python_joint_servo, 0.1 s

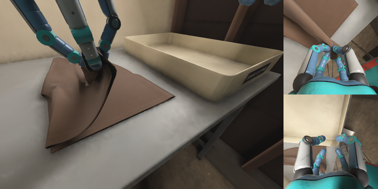R joints 71 88 -46 122 -73 99 80, 367 -347 1011, 1 1 -100, -90 44 -1, 40, tips 0 -27 123, 27 0 123, 0 27 123, -27 0 123. L joints 98 32 -74 117 -85 79 26, 316 -6 936, 1 -14 -99, 17 -98 14, 2, tips 0 10 122, 10 0 121, 0 -6 122, -10 0 123. Torso joints 378. Base. Head -17 37. Camera 161 -26 983, 76 -24 -61, -30 -96 0
right.servo_j([1.237, 1.538, -0.795, 2.135, -1.266, 1.732, 1.395])
right.gripper.move(0.040)
right.move_thumb(0.000, -0.027, 0.123)
right.move_index(0.027, 0.000, 0.123)
right.move_middle(0.000, 0.027, 0.123)
right.move_ring(-0.027, 0.000, 0.123)
left.servo_j([1.702, 0.553, -1.291, 2.046, -1.490, 1.378, 0.446])
left.gripper.move(0.002)
left.move_thumb(0.000, 0.010, 0.122)
left.move_index(0.010, 0.000, 0.121)
left.move_middle(0.000, -0.006, 0.122)
left.move_ring(-0.010, 0.000, 0.123)
torso.move(0.378)
base.move(0.000, 0.000, 0.000)
head.move(-0.301, 0.650)

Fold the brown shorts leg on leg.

right.servo_j([1.238, 1.530, -0.799, 2.124, -1.271, 1.735, 1.390])
right.gripper.move(0.041)
right.move_ring(-0.028, 0.000, 0.123)
left.servo_j([1.696, 0.584, -1.291, 2.074, -1.491, 1.379, 0.486])
left.gripper.move(0.000)
left.move_thumb(0.000, -0.012, 0.106)
left.move_index(-0.018, 0.000, 0.097)
left.move_middle(0.000, 0.025, 0.094)
left.move_ring(0.025, 0.000, 0.094)
base.move(0.002, 0.002, -0.053)
head.move(-0.303, 0.650)
